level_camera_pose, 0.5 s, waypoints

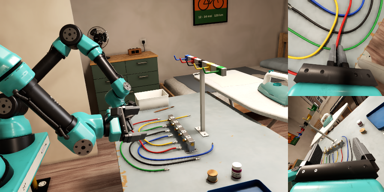R -49 328 684, 93 15 33, 19 57 -80, 87. L -121 531 1047, 39 78 -50, -81 3 -59, 5. Camera 1370, -3 33 94, 100 9 0
R488582421593515533519557420087 L470633512539578450419503441005

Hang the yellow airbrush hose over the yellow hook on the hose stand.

R485589448569524568548555432069 L477603514548571448418515444000
